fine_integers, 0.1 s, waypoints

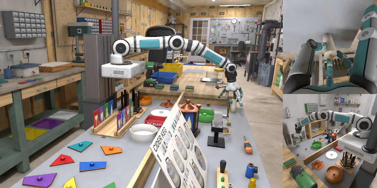R 804 272 91, 20 16 -97, 74 61 26, 34, tips 0 -23 146, 109 -35 133, 15 21 146, -15 21 146, -109 -35 133. Base. Camera 645 -1426 554, -29 92 -26, 95 30 1
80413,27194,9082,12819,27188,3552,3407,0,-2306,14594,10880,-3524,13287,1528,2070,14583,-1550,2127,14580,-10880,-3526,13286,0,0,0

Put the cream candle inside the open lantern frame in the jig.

80382,27191,10048,12691,27310,3495,1974,0,-1474,14176,10305,-3334,13762,1207,1669,14356,-1109,1591,14283,-10306,-3335,13762,45,9,-5
